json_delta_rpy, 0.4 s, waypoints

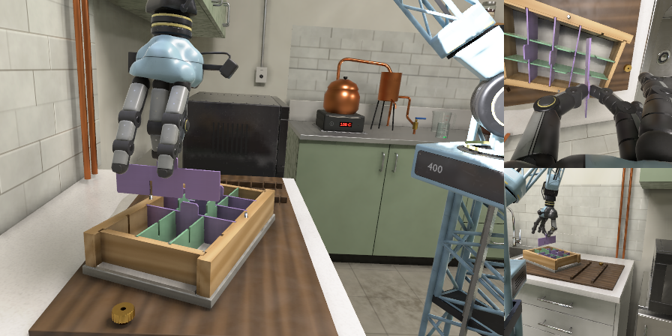R 740 -104 193, 6 9 -99, 52 85 11, 0, tips 0 -10 175, 30 96 176, 0 9 177, -30 99 175. Camera 865 461 331, -42 -87 -26, -90 42 6

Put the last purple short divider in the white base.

{"arm": {"position": {"x": -2.5, "y": 27.6, "z": -16.0}, "rotation": {"roll": 0.3, "pitch": 0.1, "yaw": -11.4}, "thumb": {"thumb_x": 0.0, "thumb_y": 21.9, "thumb_z": -12.0}, "index": {"index_x": 0.0, "index_y": -0.3, "index_z": 0.1}, "middle": {"middle_x": 0.0, "middle_y": -33.4, "middle_z": -20.4}, "ring": {"ring_x": 0.0, "ring_y": -0.1, "ring_z": 0.1}}}
